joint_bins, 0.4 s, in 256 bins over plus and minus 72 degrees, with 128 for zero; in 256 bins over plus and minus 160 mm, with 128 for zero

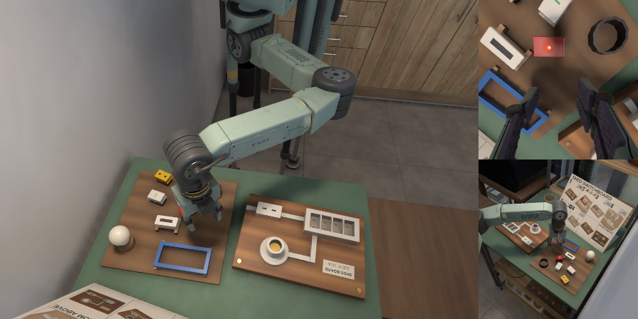R joints -64 98 83 94 81 96 84, 737 149 850, 0 -1 -100, -90 43 -1, 52. Torso joints 581. Base. Camera 947 376 1476, -52 -30 -80, -49 87 -1

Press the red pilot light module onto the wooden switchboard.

129 128 128 128 128 129 127 111 128 128 128 128
